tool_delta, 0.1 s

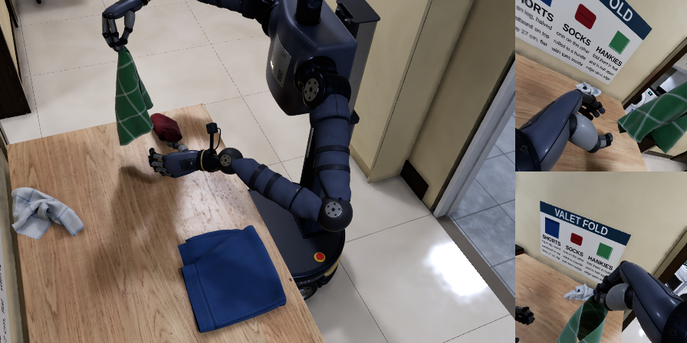R -324 798 1155, -5 88 -47, -83 -30 -47, 0, tips 14 42 124, 21 51 126, 2 50 126, -13 47 122, -28 49 109. L -209 1040 1013, -57 34 75, 79 0 61, 40, tips 15 -19 124, 21 -74 125, 4 -75 125, -12 -75 122, -27 -77 110. Base. Camera 2046, 5 74 67, 100 -6 0

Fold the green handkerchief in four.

R498499499511507506500t506533482i498480491m502491495l500500500 L500500500500500500499t500500500i500500500m500500500r500500500l500500500
